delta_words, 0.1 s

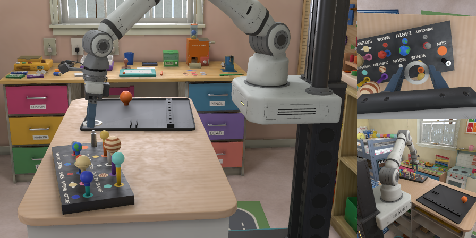R -255 407 1288, -13 99 -3, -21 0 98, 54. Base. Camera 553, 0 30 95, 100 -1 0

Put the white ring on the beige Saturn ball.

R right 1 up 9 near 52 tipaway 0 close 4 B500500500
